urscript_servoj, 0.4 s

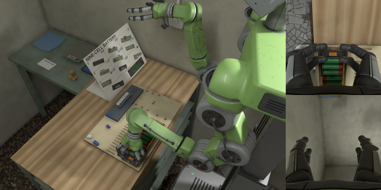R joints -4 -6 58 109 147 97 61, 612 -181 549, 98 0 -18, 0 100 0, 126, tips 18 -74 147, 18 74 147, -18 74 147, -18 -74 147. L joints 0 -31 47 87 117 126 -48, 396 275 55, 1 31 -95, 100 0 1, 28, tips 18 22 131, 18 -22 131, -18 -22 131, -18 22 131. Torso joints 814. Base. Camera 51 703 1120, 35 -57 -75, -85 -52 0
servoj([-0.0615, -0.1011, 1.0172, 1.9057, 2.5598, 1.7012, 1.0701]) # right
rq_move(0) # right
set_thumb([0.018, -0.074, 0.147]) # right
set_index([0.018, 0.074, 0.147]) # right
set_middle([-0.018, 0.074, 0.147]) # right
set_ring([-0.018, -0.074, 0.147]) # right
servoj([-0.0035, -0.5414, 0.8203, 1.5167, 2.0416, 2.2014, -0.8421]) # left
rq_move(198) # left
set_thumb([0.018, 0.022, 0.131]) # left
set_index([0.018, -0.022, 0.131]) # left
set_middle([-0.018, -0.022, 0.131]) # left
set_ring([-0.018, 0.022, 0.131]) # left
set_torso([0.814])
set_base([0.000, 0.000, 0.0000])

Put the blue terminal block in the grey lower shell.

servoj([-0.0048, -0.6444, 1.0881, 1.5144, 1.8326, 2.4835, -1.0899]) # left
set_thumb([0.018, 0.021, 0.131]) # left
set_middle([-0.018, -0.022, 0.130]) # left
set_ring([-0.018, 0.023, 0.130]) # left
set_base([0.000, 0.000, -0.0001])
